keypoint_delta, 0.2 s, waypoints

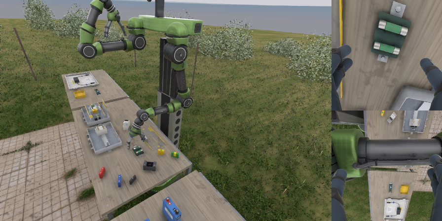R -355 166 1267, 0 100 0, -75 0 -66, 126, tips 0 -75 146, 12 74 147, -12 74 147. L -186 855 875, 0 100 0, -72 0 -70, 109, tips 0 64 146, 12 -63 147, -12 -63 147. Base. Camera 1800, 2 54 84, 100 -4 0

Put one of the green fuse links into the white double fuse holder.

R500500500 L498525500512500516486500484t500488500i500512500m500511500 B500500500
